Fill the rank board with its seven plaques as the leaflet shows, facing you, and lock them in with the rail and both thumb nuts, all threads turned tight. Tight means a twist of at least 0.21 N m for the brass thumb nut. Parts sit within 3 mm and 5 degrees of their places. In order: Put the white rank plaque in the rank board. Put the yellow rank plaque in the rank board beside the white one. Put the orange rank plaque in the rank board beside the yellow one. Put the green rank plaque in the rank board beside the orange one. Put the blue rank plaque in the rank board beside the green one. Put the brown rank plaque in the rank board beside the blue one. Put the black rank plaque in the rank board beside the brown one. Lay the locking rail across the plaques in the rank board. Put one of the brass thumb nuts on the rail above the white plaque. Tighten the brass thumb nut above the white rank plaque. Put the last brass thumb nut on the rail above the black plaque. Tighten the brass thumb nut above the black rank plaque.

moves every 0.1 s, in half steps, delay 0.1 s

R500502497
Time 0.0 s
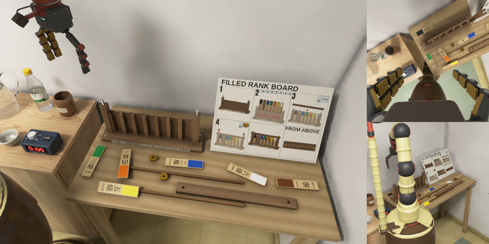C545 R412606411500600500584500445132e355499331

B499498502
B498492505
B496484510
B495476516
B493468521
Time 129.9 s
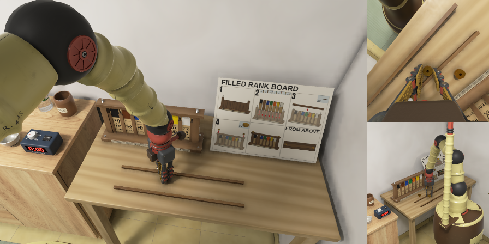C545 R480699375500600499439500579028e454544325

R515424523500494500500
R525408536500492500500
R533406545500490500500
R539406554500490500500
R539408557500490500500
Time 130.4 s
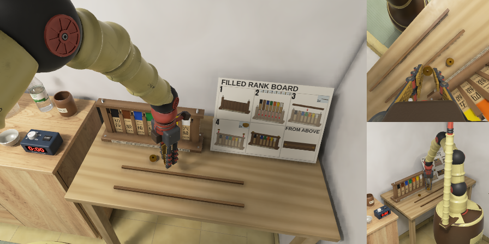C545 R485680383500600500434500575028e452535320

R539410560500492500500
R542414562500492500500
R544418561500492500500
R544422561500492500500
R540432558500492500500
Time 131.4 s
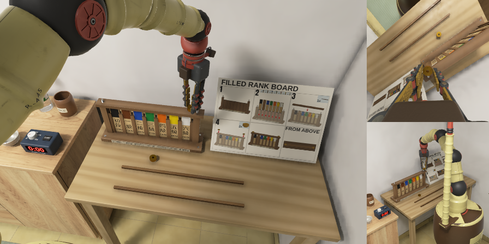C545 R505645412500600499425500566028e458535329

R502518504
R497514500
hold
hold
Re499516502
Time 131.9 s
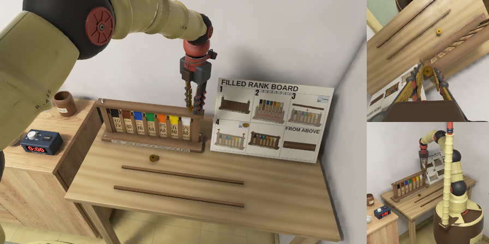C545 R506648414500600500425500566028e459537330

hold
R500500497
hold
R502502501
R505502507
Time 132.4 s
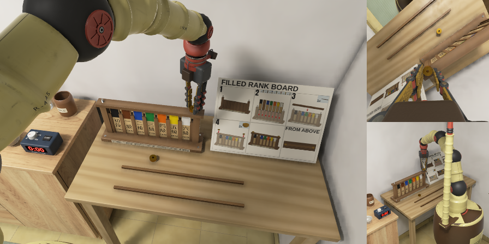C545 R507648414500600500425500566028e459538330

R511504512
R517506517
R517506517
R511506512
R503508505
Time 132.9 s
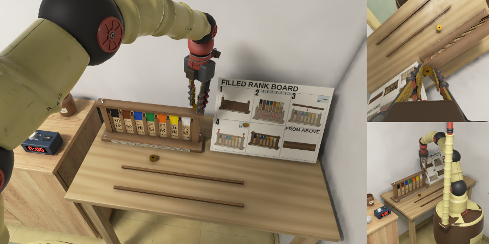C545 R510649418500600500425500566028e462542333

R500508500
R498510499
R498512499
R498514499
R498510499
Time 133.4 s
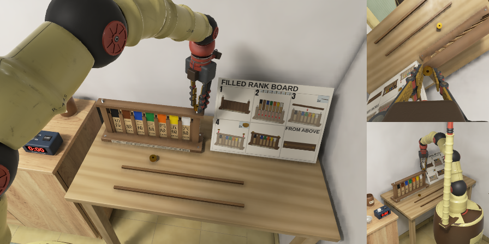C545 R511651419500600500425500566028e463543334

hold
hold
R500504500500548500500
R500504500500594500500
R500504500500614497500
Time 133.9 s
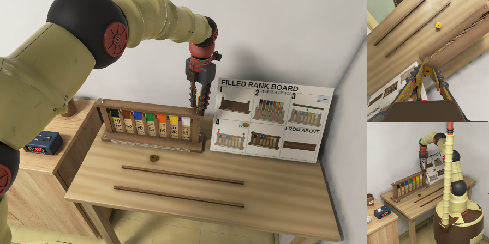C545 R511652418500600500434500575028e463544335

R500504500500614497500
R500504500500616500500
R500504500500616500500
R500504500500616500500
R499504502500616500500
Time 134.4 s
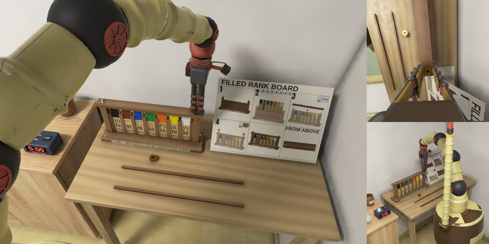C545 R511652418500600500530500595028e463543335

R499504502500616500500
R499504502500616500500
R499504502500616500500
R499504502500616500500
R499504502500616500500
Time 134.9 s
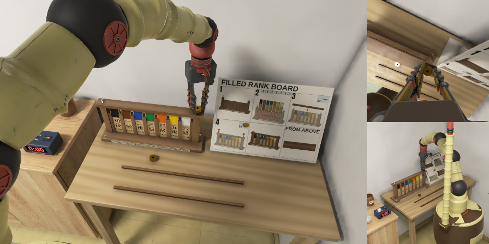C545 R511652418500600500598500521028e463543335

R499504502501616498500
R500504503501616498500
R500502503501616498500
R500502503501616498500
R500502503501616498500
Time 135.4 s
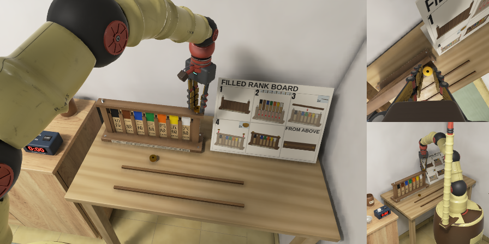C545 R511652418500600499567500426028e463543335

R500502503501616498500
R500502503501616498500
R502502501501616498500
R502502501501616498500
R502502501500616497500
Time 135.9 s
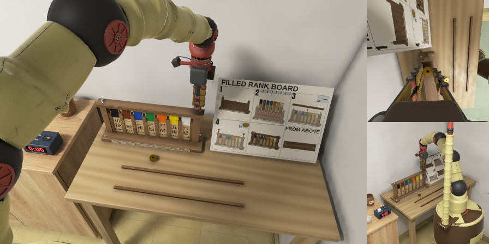C545 R510652418499600500470499405028e463543335

R502502501500616497500
R502502501501616498500
R502502501501616498500
R502502501500616497500
R502502501500610497500
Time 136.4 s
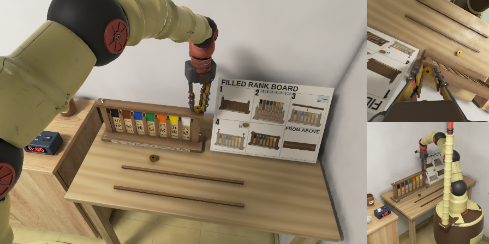C545 R510652418499600500402499478028e463543335

R500502500501570498500
R500502500503528497500
Re497516497
Re497520497
Re497516500
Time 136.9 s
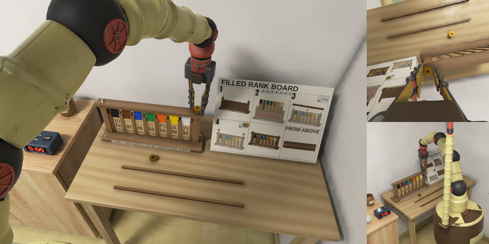C545 R510652418500600500405500530028e463543335

Re499512502
Re499512502
R500502500500500500510
R501502498500500500508
Re496508499
R500508497
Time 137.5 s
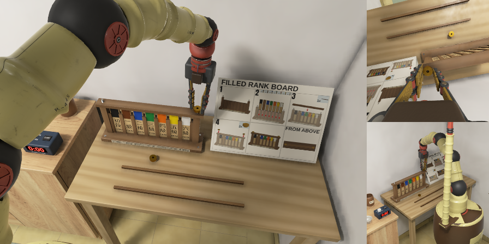C545 R511652418499600499405500530031e463544335

R498510496501492498500
R498508496501454498500
R498502499500412500500
R498500499500390500500
R498502499502386501500
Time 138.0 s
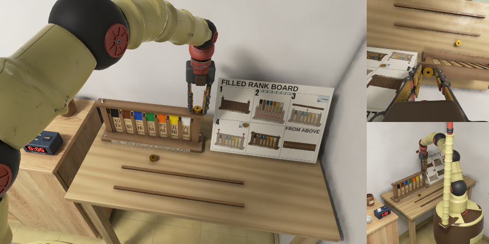C545 R511654418500600500401500488036e463544335

R497502497502384501500
R498500496500384500500
R500500497500386500500
R498500499500386500500
R498500499502386501500
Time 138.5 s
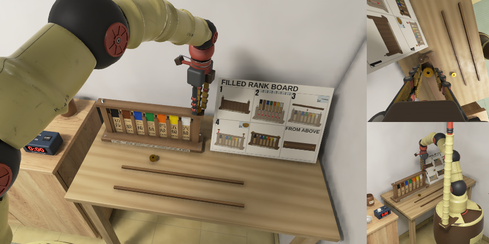C545 R511654418500600500461500408036e463544335

R498500499502386501500
R500500497500386500500
R500500497500386500500
R498500499500386500500
R498500499502384501500
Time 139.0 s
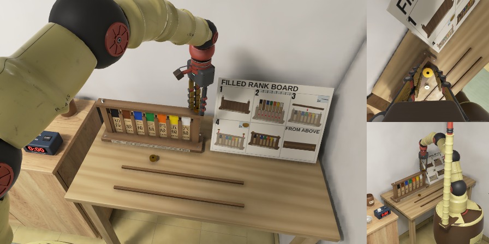C545 R511654418500600500560500420036e463544335

R497500497502384501500
R500500497501386498500
R498500499501386498500
R497502497500386500500
R498502499500386500500
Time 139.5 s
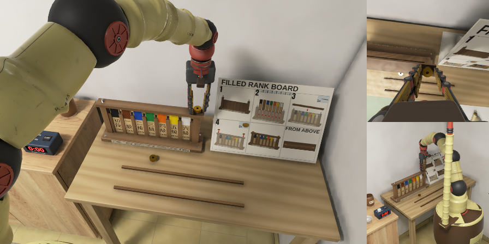C545 R511654418500600500599500512036e463543335

R498502499500386500500
R498500499502386501500
R498500496502386501500
R498500496500386500500
R498500499500384500500
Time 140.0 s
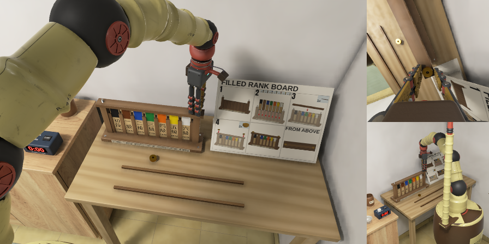C545 R511654418499600500540500592036e463543335

R498500499500384500500
R498500499502386501500
R498500499502386501500
R500500497503394500500
R500500497501432498500
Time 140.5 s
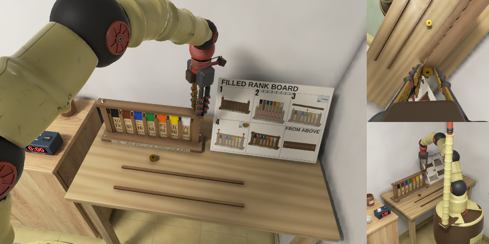C545 R511654418500600499440500580036e463543335

R497500497500474500500
hold
R498500499500500500482
hold
hold
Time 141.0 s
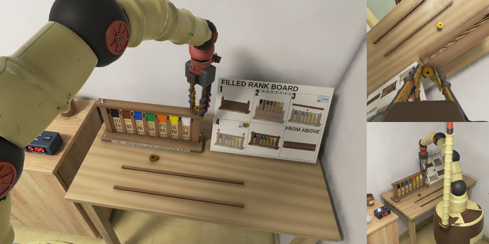C545 R511654418500600499425500566036e463543335

hold
hold
hold
hold
hold
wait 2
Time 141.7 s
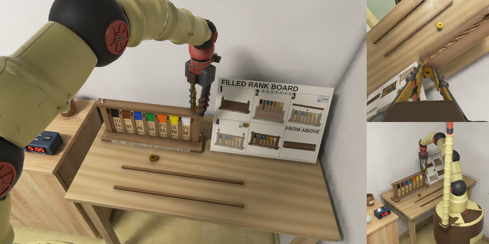C545 R511654418500600500425500566029e463543335

hold
hold
R500500497500508500500
R500500497500548500500
R500500497500590500500
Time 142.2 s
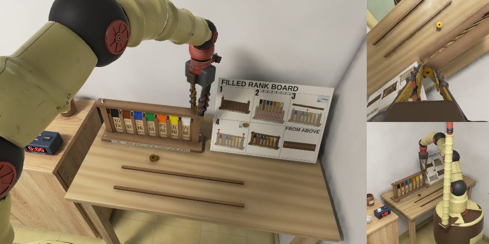C545 R511654418500600500429500570028e463543335

R500500497500610500500
R500500497498614499500
R498500499498614499500
R498500499498614499500
R498500499500614500500
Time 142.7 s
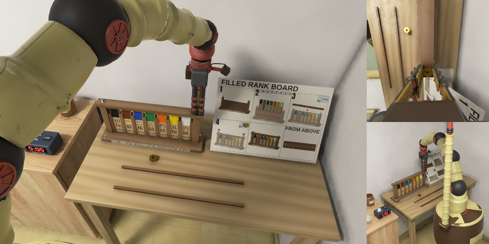C545 R511654418500600500521500598028e463543335

R498500499500614500500
R498500499500616500500
R498500499500616500500
R498500499500614500500
R498500499500614500500
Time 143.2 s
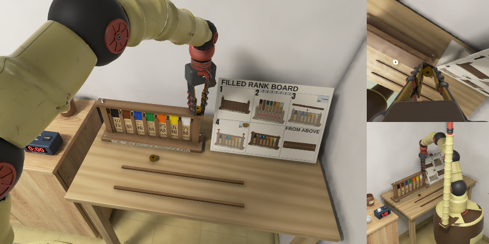C545 R511654418500600500595500530028e463543335

R499500502500614500500
R499500502500616500500
R499500502500616500500
R500500500500614500500
R500500500501614498500
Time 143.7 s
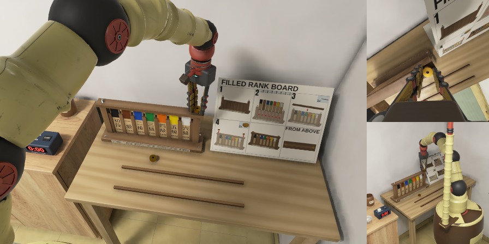C545 R511654418499600500574500433028e463543335

R500500500500614497500
R500500500500614497500
R500500500498616499500
R500500500500616500500
R500500500500614500500
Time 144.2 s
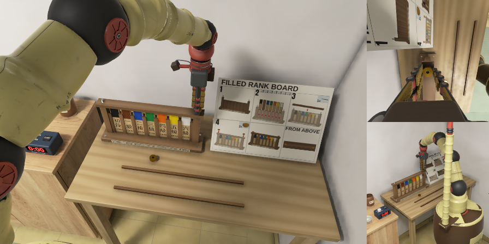C545 R510654418500600500479500402028e463542335

R501500498498614499500
R501500498498614499500
R501502498498616499500
R501502498498616499500
R501502498498614499500
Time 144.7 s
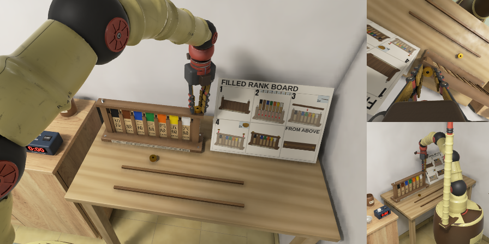C545 R510654418500600500405500469028e463542335

R501502498500606497500
R500500497501568498500
R500500497500526500500
hold
hold
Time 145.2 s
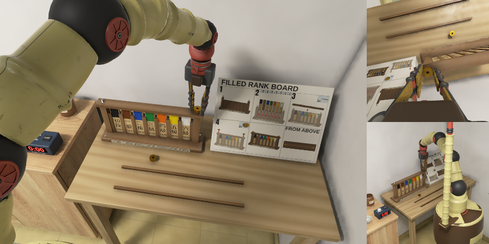C545 R510654418500600500405500530028e463542336

R500500497501500498510
R500502497501500498508
hold
hold
hold
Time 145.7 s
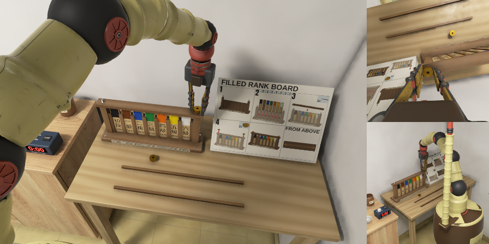C545 R511654418500600500405500530032e463542335

R498500499
R498500499500492500500
R498500499500454500500
R498500499500412500500
R498500499500390500500
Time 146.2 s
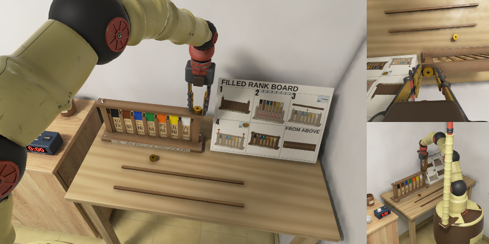C545 R511654418500600500400500508036e463542335

R497500497500386500500
R498500496500386500500
R500500497500386500500
R500502497502386501500
R498502499502386501500
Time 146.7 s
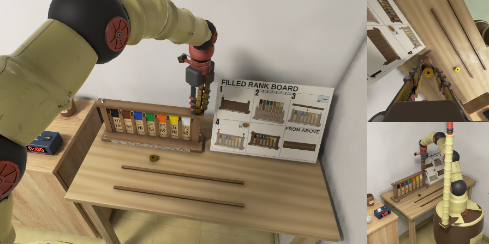C545 R511654418500600500442500418036e463542336

R497500497500384500500
R497500497500384500500
R498500499500386500500
R500502497500386500500
R500500497500386500500
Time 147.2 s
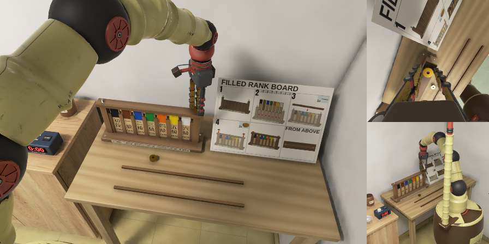C545 R511654419500600500542500409036e463542336

R497500497502386501500
R498500499502386501500
R500500497500386500500
R500500497500386500500
R498500499500386500500
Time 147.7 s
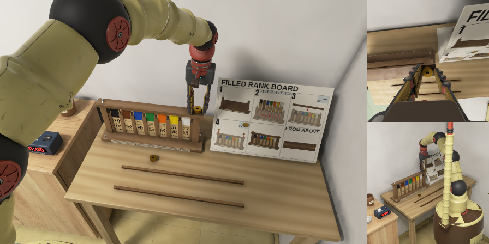C545 R511654418500600500600500491036e464542336

R498500499503386500500
R498500499503384500500
R498500499500384500500
R498502499500386500500
R498502499500386500500
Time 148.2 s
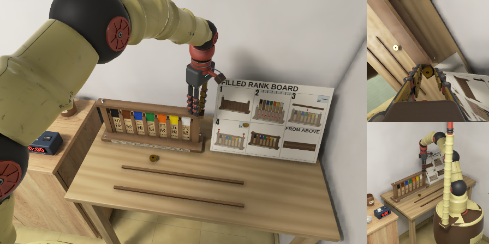C545 R511654418500600499558501582036e463542336

R500500497502386501500
R497498497502386501500
R498500499503386500500
R498500499501386498500
R498500496500394500500
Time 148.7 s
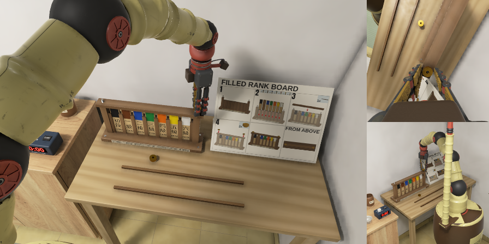C545 R511654418500600500458500591036e463542336

R497500497500432500500
R498500499500474500500
hold
R498500499500500500481
hold
hold
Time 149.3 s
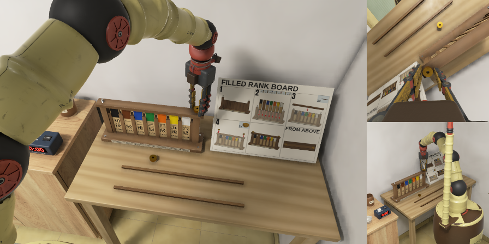C545 R511654418500600499425500567036e463542336

hold
hold
hold
hold
hold
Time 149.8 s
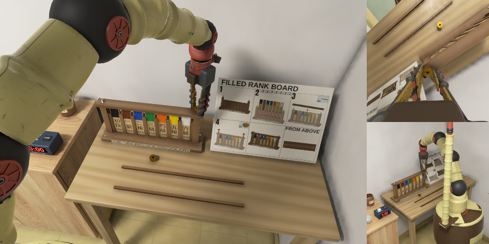C545 R511654418500600499426500567028e463542336

hold
hold
R500500497500508500500
R500500497500546500500
R500500497500588500500
R500500497500610500500
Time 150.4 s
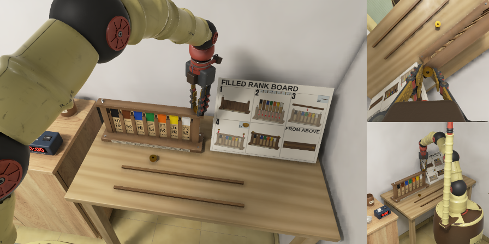C545 R511654418500600499435500576028e463542336

R498500499498614499500
R498500499498616499500
R498500499500616500500
R498500499500614500500
R498500499498614499500
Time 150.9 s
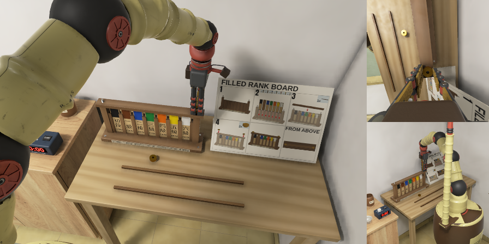C545 R511654418499600500532500595028e464542336

R498500499498614499500
R498500499500614500500
R500500500500616500500
R499500502500616500500
R499500502501614498500
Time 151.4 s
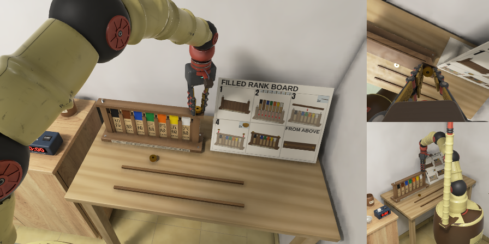C545 R511654418499600500598501520028e464542336

R500500500501614498500
R500500500501614498500
R500500500498616499500
R500500500498616499500
R500500500500614497500
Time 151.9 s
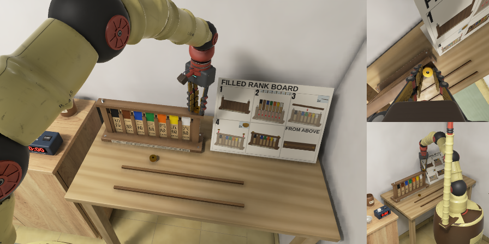C545 R510655418499600500566500425028e464542336

R500500500500614497500
R500500500500614497500
R500500500500614500500
R501500498500614500500
R501500498498616499500
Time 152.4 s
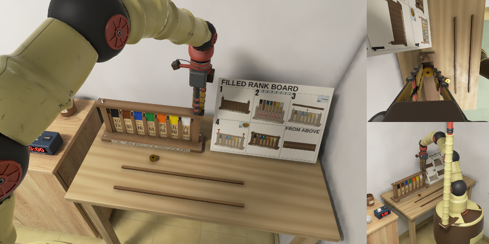C545 R510655418500600500469500405028e463542336

R501500498498616499500
R501500498498614499500
R501500498498614499500
R501500498498616499500
R501500498498608499500
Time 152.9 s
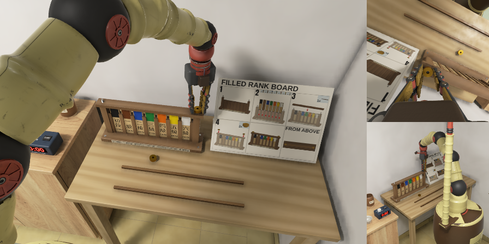C545 R510655418500600500402500480028e463542336

R500500497501568498500
R500500497501526498500
hold
Re500512503
hold
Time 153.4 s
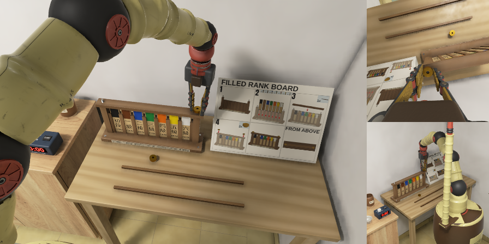C545 R511655418500600500405500531028e463541336

hold
R500500497498500499510
R500500497498500499508
R500498497
hold
